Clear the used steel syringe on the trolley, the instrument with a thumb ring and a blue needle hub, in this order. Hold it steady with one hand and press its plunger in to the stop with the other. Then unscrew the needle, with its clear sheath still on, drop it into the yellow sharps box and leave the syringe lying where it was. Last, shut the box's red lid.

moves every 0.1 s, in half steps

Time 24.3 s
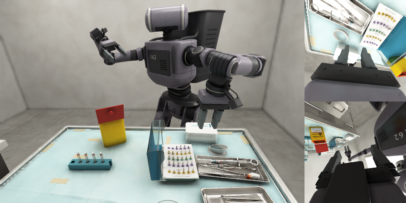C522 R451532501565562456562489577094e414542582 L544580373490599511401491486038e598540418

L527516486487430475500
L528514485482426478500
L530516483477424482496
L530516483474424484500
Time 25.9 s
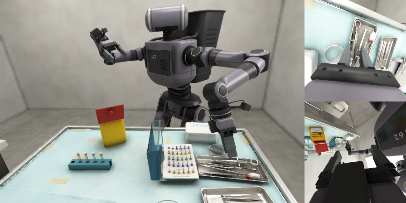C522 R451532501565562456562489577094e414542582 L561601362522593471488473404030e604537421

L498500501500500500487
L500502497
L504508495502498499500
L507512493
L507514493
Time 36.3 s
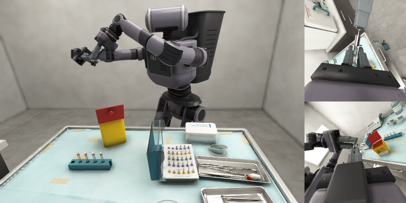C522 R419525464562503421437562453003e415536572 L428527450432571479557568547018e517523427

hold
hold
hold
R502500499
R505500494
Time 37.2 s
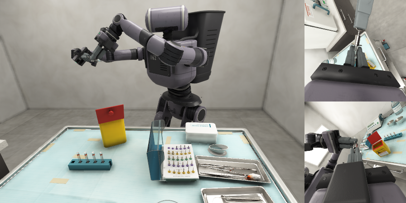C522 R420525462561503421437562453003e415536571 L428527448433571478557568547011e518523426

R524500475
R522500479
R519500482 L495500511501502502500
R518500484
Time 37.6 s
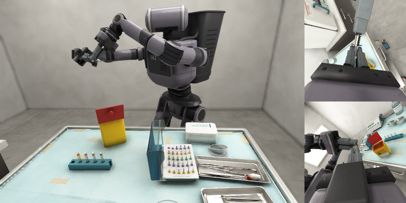C522 R422525459561503421437562453003e415536569 L429527448433571478556568547011e518523426

hold
L493500517
hold
R516500491
R507500503
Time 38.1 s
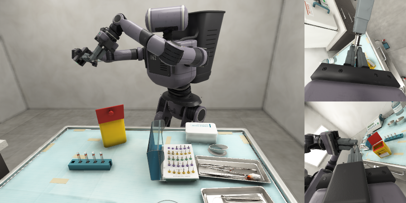C522 R422525459561503421437562453003e415536569 L429527448433571478556568547011e518523426

R498500511500498500525
R497500510
hold
hold
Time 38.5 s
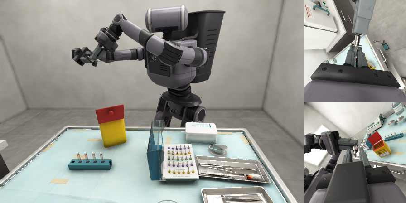C522 R421525461562502421437562453028e415536570 L428527450432571479556568547011e517523427

hold
hold
hold
R507500493
R514502482
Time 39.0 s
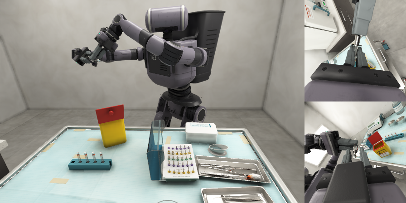C522 R422525460562502421437562453028e415536570 L428527450432571479556568547011e517523426

R518502477
R516502478
R511500485
R509500491
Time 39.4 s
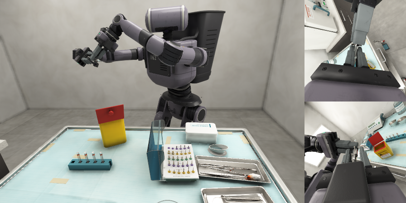C522 R425525456562502421437562453028e416536566 L428527450432571479556568547011e517523426

hold
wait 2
R500500500500500500472
hold
hold
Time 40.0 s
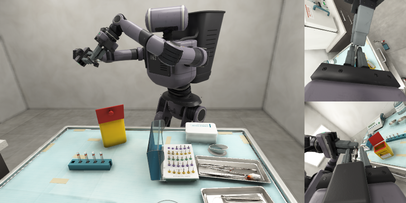C522 R426525456562503421437562453028e416536566 L428527450432570479556568547011e517523426

hold
hold
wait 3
L500500500500500500519
hold
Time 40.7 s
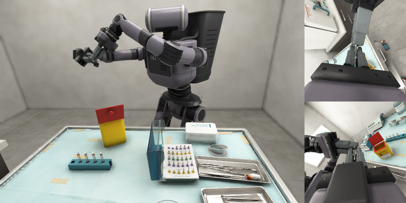C522 R426525456562503421437562453014e416536566 L428527450432571479556568547011e517523427

hold
hold
hold
hold
L506494501
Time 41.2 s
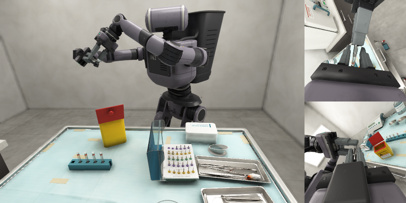C522 R426525456562503421437562453014e416536566 L428527450432571479556568547030e517523427

L517484503501502502500
L528474502502508503500
L534474496505514507500
L536478484507524513500
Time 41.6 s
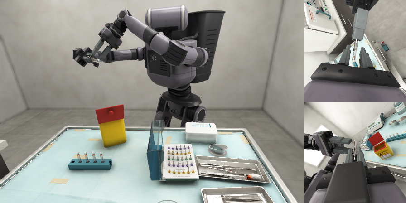C522 R426525456562503421437562453014e416536566 L434522449428568486557569544030e521523424

L535490470511538519500
L535498460514546522500
L531502458515546524500
L528504460513544525500
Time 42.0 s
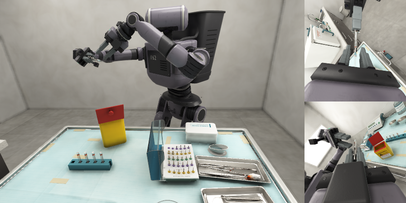C522 R426525456562503421437562453014e416536566 L441522442419556516558575532030e536535414

L525504463511540526500
L526502461511538526500
L526502461511538529500
L525504463511538532500
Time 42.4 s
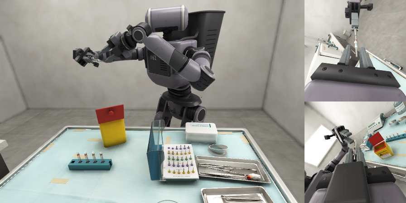C522 R426525456562503421437562453014e416536566 L446522434418537544550584523030e546547412

L518506467511538532500
L512508472512536533500
L506510478513534532500
L501512484512532531500
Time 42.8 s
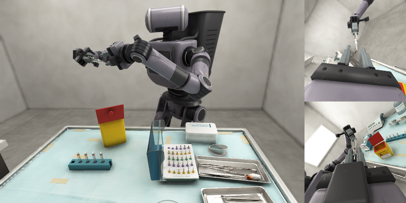C522 R426525456562503421437562453014e416536566 L449524428426513566535592520030e545558414

L494512492509530530500
L490514497509524526500
L489510498507518520500
L493506500504510512500
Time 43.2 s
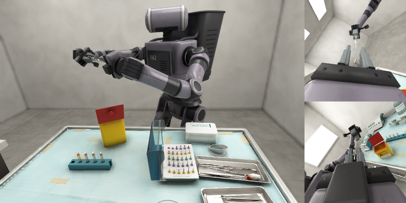C522 R426525456562503421437562453014e416536566 L447526427437497578522595521030e536562418

L497502502
hold
L500500500500500500500
hold
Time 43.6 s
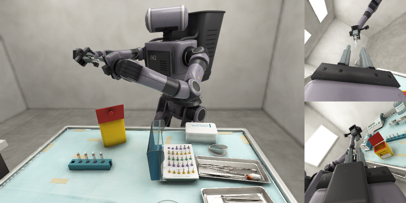C522 R426525456562503421437562453014e416536566 L447527428438496578521595521030e535562419

hold
L494500509497500502495
L488500518493500507490
L479500530488500511500
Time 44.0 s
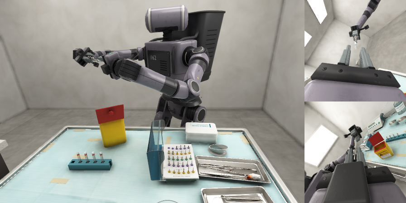C522 R426525456562503421437562453014e416536566 L445527430438497579518597518030e534562420

L477498536486500515500
L474498539484500516500
L472500537486500518500
L477500529488500514500
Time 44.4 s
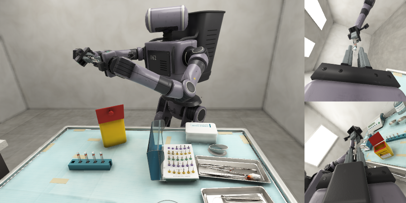C522 R426525456562503421437562453014e416536566 L440526438439498579506600507020e530563422

L484500522491500509480
L493498510496500505500
hold
hold
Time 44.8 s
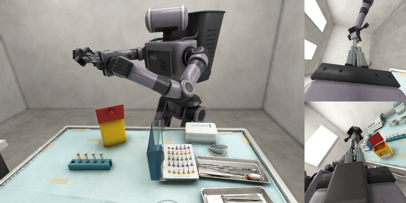C522 R425525456562503421437562453014e416536566 L438526439439498579503600505007e529563423

R502500496498500504500 L500500503502500496500
R503500498485498520500 L500500503515500480500
R503500498468498541500 L500500503531502458500
R503500498448498565500 L500500503551504434500
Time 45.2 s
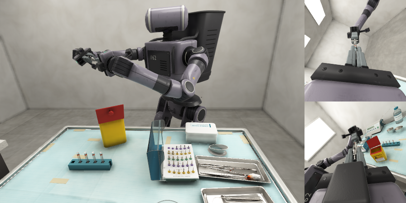C522 R425525456562503422428541444014e416537566 L438526439439499579523595519007e529563422

R503500498433498582500 L500500503565504416500
R504500495428496591500 L500500503572504409500
R504500495426496592500 L501500502573504406500
R502502496426498592500 L500500503573504406500
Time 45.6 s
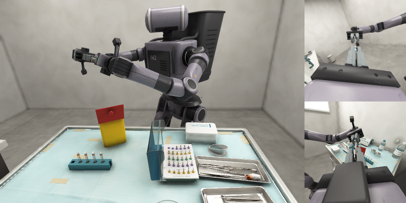C522 R425525456562502422429460442014e416542564 L438526439439498579571543556007e532561420

R503502498426498592500 L500498503573504406500
R503500498428498591500 L500498503571504407500
R505500497426496592500 L501498502573504406500
R503502498427496594500 L501500502573504406500
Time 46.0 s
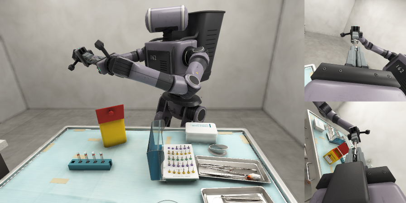C522 R425525456562502422476405479014e417547563 L439526439438498579573461556007e534557418

R503502498426496592500 L500500503574504408500
R503500498426496592500 L500498503573504406500
R502500496426496592500 L498498501573504406500
R505500497426496592500 L501500502573504406500e515472490
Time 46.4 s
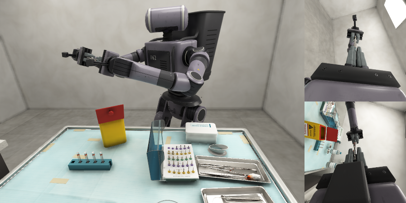C522 R425525456562503422540413529014e419551560 L439526439438497579527405518007e536553416

R505502497426496592500 L501500502571504407500
R503500498424496594500 L500500503573504406500
R503500498426496592500 L498502501573504406500
R503500498428496591500 L498500501571504407500
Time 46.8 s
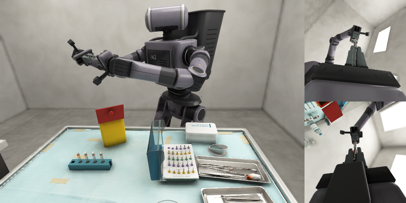C522 R425525456562503422577479560014e421554558 L439526439438497579463413468007e539548414

R505500497424496594500 L501500502572504404500
R505498497424494594500 L501500502572504404500
R503498498428494591500 L500500503571504407500
R503498498430496587500 L498500501569502411500
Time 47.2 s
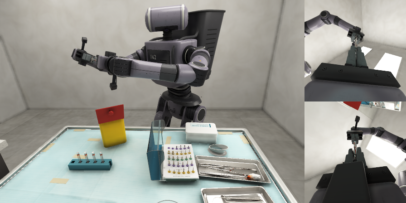C522 R425525456562503422562558552014e422556556 L439526439438498579424478439007e540543413

R503500498435496581500 L498500501562502419500
R504500499448496565500 L502500499551502434500
R503500498462498547500 L503500498538502450500
R503498498477498526500 L503500498522502472500
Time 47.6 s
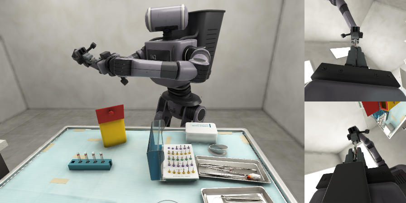C522 R425525456562503421529592527014e423558554 L439526438438498579425531442007e542540412

hold
hold
R500500500500500500500
L502500499
L507500490497498500500
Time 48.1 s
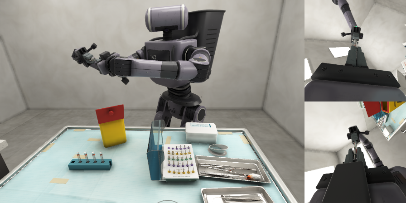C522 R425525456562503422527593525014e424558554 L440526438438498579425533442007e542539412

L515502480493498500500
L518504470484496499500
R500498500503500498500 L517508468479494498500
R500498500516502481500 L512508472473492497500
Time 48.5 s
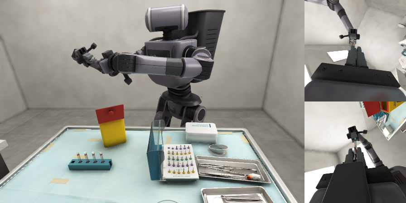C522 R425525456562503422529592527014e424558554 L443528432436508576428527436007e545537411

R501498502532502459500 L507510475468492496500
R501500502549504435500 L500510480463494497500
R498500501564504417500 L497512482460494496500
R500500500571504410500 L494512485459494495500
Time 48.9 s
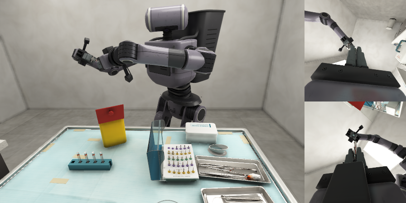C522 R426525456562503422567551555014e423557555 L443530428433529568432510428007e547531411

R500498500572504409500 L496514484459494495500
R500500500572504409500 L497514482458496493500
R500500500572504409500 L497514482457498491500
R500500500572504409500 L498516484457500489500
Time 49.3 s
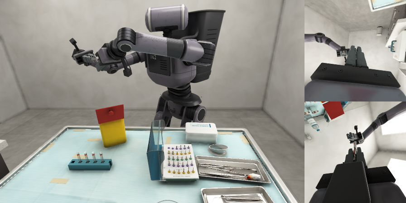C522 R426525456562503422575469559014e421554557 L442533424433552554434491426007e546524412

R500498503572504409500 L500518483457502489500
R501498502572504409500 L503518480459502490500
R500500500572504409500 L504520482460502489500
R500500500572504409500 L507522485462502488500
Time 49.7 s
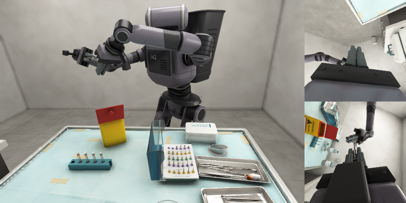C522 R426525456562503422533408523014e419551560 L443537420439571536431476432007e544517414

R500498500572504409500 L507522485463504487500e494468512
R500500500572504409500 L507522485465504488500
R500500500572504409500 L510524486465504488500
R500500500572504409500 L512528486465504486500
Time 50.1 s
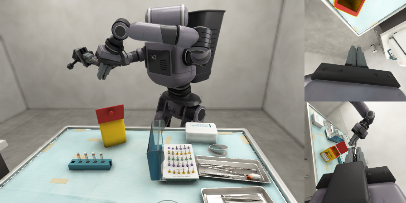C522 R426525456562503422469409473014e418548562 L445542417447583518427466441007e543512416

R501498502572504409500 L514532485466506483500
R500498500572504409500 L516536484463508480500
R500498500571504407500 L518540480462508478500
R500500500571504407500 L520540476463508480500
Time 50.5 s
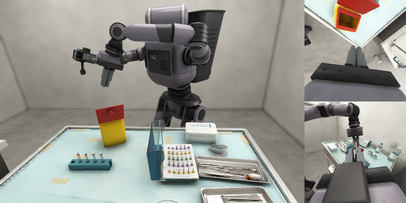C522 R426525456562502421425470441014e417543564 L448550413460592497419463455007e541508418

R498500501572504409500 L517538473468508479500
R500500500569502414500 L515534472473506483500
R500498500562502421500 L513528473480504485500
R500500500549502435500 L511522477485504489500
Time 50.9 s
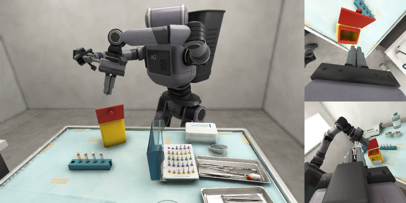C522 R426525456562502421429544446014e416539566 L451556408471594482413466465007e539507419

R500500500538502453500 L507516483490502493500
R500500500521502475500
hold
L500500500
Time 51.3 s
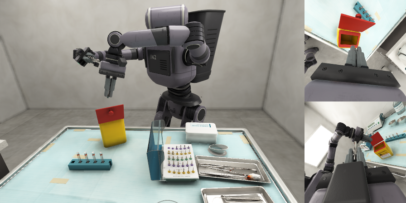C522 R426525456561503421437562453014e416537566 L452558406473594479412467466007e538507420

hold
L500504500
L499522498500502500500
L498544497
L497566492
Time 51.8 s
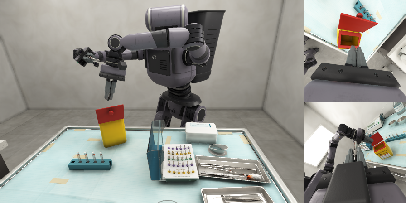C522 R426525456561503421437562453014e416537566 L452562406473594479411467467007e538509419

L496580491500502500500
L497578492
L497566495
R501498502499500498500 L498546497
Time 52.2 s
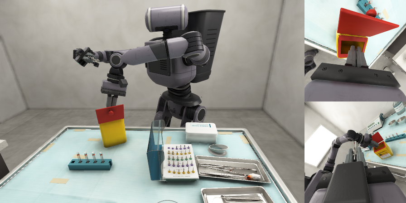C522 R426525456561503421437562453014e416537566 L451578404473594479411467468007e536516417

L497528500500500500515
L499512498
R500500500
L500500500
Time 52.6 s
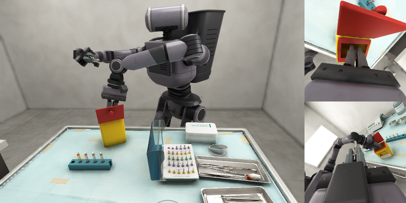C522 R426525456561502421437562453014e416537567 L451582404473594479411467468023e536518417

hold
hold
hold
hold
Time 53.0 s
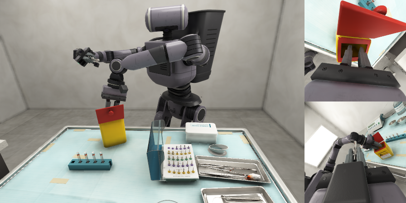C522 R426525456561502421437562453014e416537567 L451582404473594479411467468022e536518417

hold
hold
L502474503497506500500e505480504
L507444507494512499503
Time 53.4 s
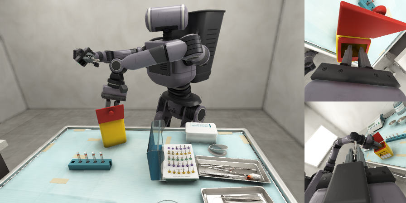C522 R426525456561502421437562453014e416537567 L451580404473594479411467469022e536517417

L508418514490524500500
L508412519487536499500
L504414522482550498500
L499426526477558499500
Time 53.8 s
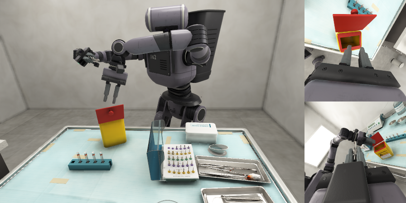C522 R426525456561502421437562453014e416537567 L452563408468592478406466496025e541509418

L494438529472568498500
L491448531466576500500
L489454533460580499500
L488454535454582498503e516482506
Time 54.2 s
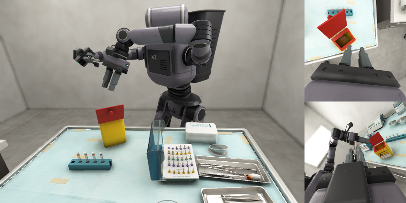C522 R426525456561502421437562453014e416537567 L450551414456587476419473551025e545506418

L486448542445588495500
L485442548439592494504
L486442549439588494500
L486444549441582493500
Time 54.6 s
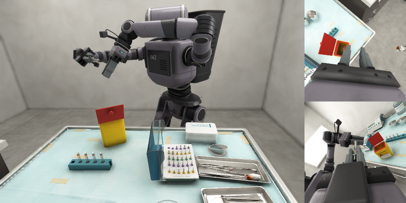C522 R426525456561502421437562453014e416537567 L448539423443578474467507594029e547502419

L486446549445574492500
L486448552449566490500e494474516
L488450555455560488500e488470521
L486448559455558488500e483470524
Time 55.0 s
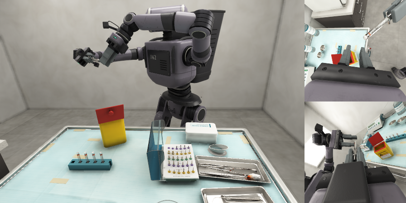C522 R426525456561502421437562453014e416537567 L445528434436573476516543589029e546497423

L479450567453558487500
L468454575451560486500
L455480561459550490500
L452508537472534495500
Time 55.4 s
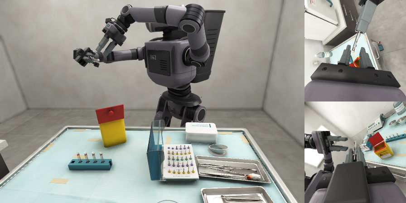C522 R426525456561502421437562453014e416537567 L438520448433571478551565557029e538492429

L454526515484518499500
L459528505492510499500
L471524501
L482518498500500500471
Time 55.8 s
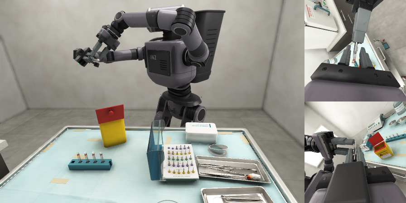C522 R426525456561502421437562453014e416537567 L430525450433571479557568546029e531494431

hold
hold
hold
hold
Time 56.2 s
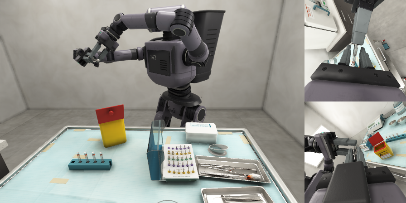C522 R426525456561502421437562453014e416537567 L429526450432571479556568547016e530495432

hold
R500500500
hold
hold
R500500500500500500516
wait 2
